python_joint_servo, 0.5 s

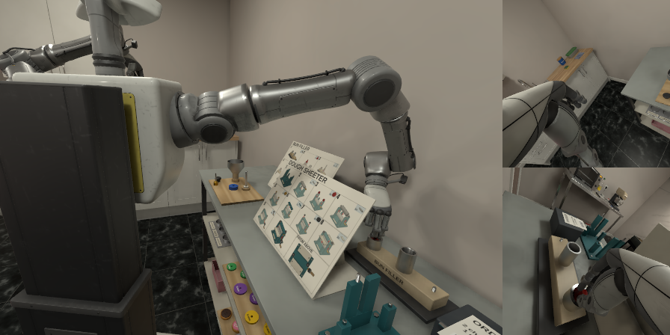R joints 39 109 -99 75 -62 80 -23, 161 -739 102, -4 3 -100, -96 26 5, 5, tips 16 37 134, 25 58 135, 7 57 135, -11 44 65. L joints 89 74 -46 120 84 -97 65, 592 248 522, 0 0 -100, -100 0 0, 104, tips 9 10 133, 25 -112 135, 7 -113 135, -11 -113 131. Torso joints 767. Base. Camera -494 -376 491, 96 6 -29, 7 -100 4
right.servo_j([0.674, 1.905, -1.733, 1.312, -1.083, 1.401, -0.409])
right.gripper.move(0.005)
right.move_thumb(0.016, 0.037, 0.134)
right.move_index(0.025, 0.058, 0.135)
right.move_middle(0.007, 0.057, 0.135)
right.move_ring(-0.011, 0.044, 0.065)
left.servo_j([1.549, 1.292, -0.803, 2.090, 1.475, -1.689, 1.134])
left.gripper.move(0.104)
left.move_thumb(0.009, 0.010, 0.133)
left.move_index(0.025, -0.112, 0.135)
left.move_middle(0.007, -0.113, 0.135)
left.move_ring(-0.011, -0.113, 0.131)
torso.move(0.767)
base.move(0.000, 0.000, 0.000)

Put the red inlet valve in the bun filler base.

right.servo_j([0.678, 1.917, -1.726, 1.316, -1.088, 1.415, -0.411])
right.gripper.move(0.008)
right.move_thumb(0.016, 0.036, 0.134)
right.move_index(0.025, 0.061, 0.135)
right.move_middle(0.007, 0.058, 0.135)
